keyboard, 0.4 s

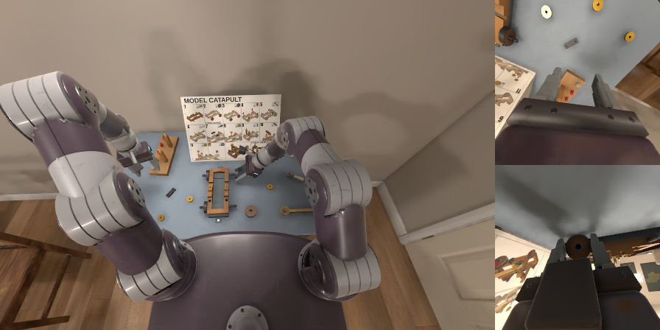R -36 780 449, -64 77 -3, 4 0 -100, 49. L -373 637 387, 1 100 0, -93 1 -36, 60. Base. Head 0 57. Camera 808, 0 84 54, 100 0 0

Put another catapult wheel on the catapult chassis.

R> a9 x10
